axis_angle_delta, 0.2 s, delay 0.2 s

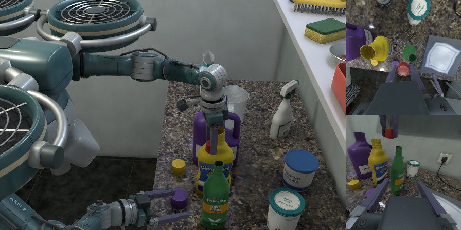R 384 91 191, 75 60 -26, 63 -78 0, 80. L 452 227 306, 4 2 -100, 40 -92 0, 32. Camera 538 -599 1007, -19 79 -58, 97 24 0

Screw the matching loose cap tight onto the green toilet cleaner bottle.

right position: 0.0 0.0 0.0; rotation: -0.13 0.69 0.72 0.1
left position: 2.4 -2.1 0.8; rotation: 0.01 -0.03 1.00 8.5; gripper: 0.0
